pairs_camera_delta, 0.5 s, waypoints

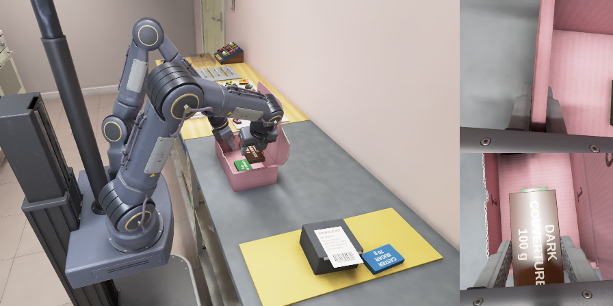R 75 -10 1018, -13 48 87, 96 -16 23, 53. L 14 -25 1252, 39 68 61, 29 54 -79, 10. Base. Camera 708, 0 -83 -56

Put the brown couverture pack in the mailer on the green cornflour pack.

R: position x=-17 y=+25 z=+95 rotation rx=+0.1 ry=-1.1 rz=-0.7 grip=-2 | L: position x=+1 y=+8 z=+8 rotation rx=+0.5 ry=+0.9 rz=-1.8 grip=-1 | base forward=+0 left=+0 turn_left=+0.0
